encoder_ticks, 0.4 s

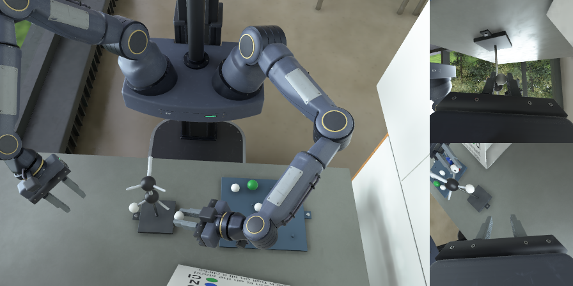R joints 35 34 22 88 3 52 116, 529 -275 164, 20 51 -84, 71 -66 -23, 40. L joints 28 79 58 66 -17 68 -103, 544 0 120, -26 -86 -44, 93 -35 13, 24. Torso joints 493. Base. Camera 887 68 1043, -53 1 -85, -4 100 3
2443,2431,2295,3053,2078,2641,3364,40,2366,2951,2707,2804,1859,2819,881,24,493,0,0,2048

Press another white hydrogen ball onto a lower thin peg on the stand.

2443,2431,2295,3052,2078,2642,3364,40,2364,3009,2746,2754,1874,2875,784,0,493,0,0,2048
